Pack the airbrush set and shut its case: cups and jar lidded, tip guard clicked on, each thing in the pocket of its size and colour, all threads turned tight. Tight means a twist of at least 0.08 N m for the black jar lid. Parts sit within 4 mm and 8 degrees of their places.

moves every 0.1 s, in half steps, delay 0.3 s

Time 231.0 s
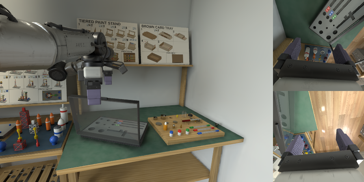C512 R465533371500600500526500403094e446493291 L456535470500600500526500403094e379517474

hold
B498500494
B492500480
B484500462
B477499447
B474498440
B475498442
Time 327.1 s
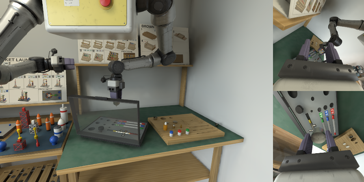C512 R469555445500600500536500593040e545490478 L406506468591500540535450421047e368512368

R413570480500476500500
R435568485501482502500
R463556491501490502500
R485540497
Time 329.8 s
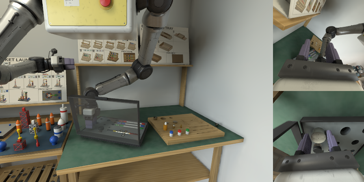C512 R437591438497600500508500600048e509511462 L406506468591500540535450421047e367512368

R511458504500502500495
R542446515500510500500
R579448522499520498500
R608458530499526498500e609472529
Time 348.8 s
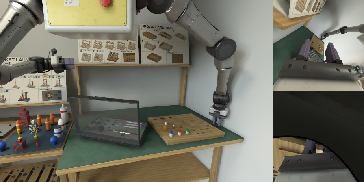C512 R633598463510599510571500429019e600482427 L406506468591500540535450421047e368512368

R464400500490454500500
R437398501487440500500
R410408502486434501500
R388426507486432501500
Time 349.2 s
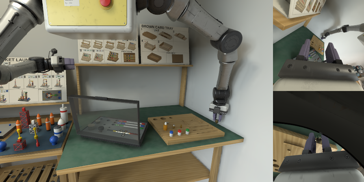C512 R632588463510599510576499435019e605470427 L406506468591500540535450421047e368512368

R379442508487432503500
R372456509488432504500
R371466510490432503500
R366474511491430505500e492504539
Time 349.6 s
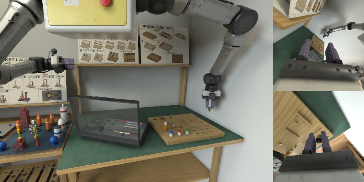C512 R614568464507600504597494476019e612453419 L406506468591500540535450421047e368512368

R365480512491432505500
R366484514491432505500
R366490511492432506500
R367492513493432508500e470532575
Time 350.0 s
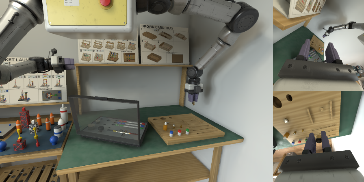C512 R587560466504600499596496527019e612451421 L406506468591500540535450421047e368512368

R367494513493434508500e462536581
R365498512493434508500e449538594
R364500515493434508500e436534603
R366502514496432508500e425532605
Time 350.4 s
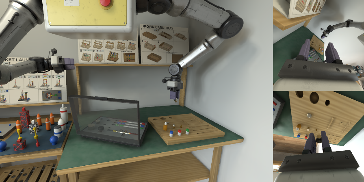C512 R558557468502600495571502570019e607456436 L406506468591500540535450421047e368512368

R367504513497434510500e414530601
R368508510497434510500
R367512508497434510500
R367516505497434510500
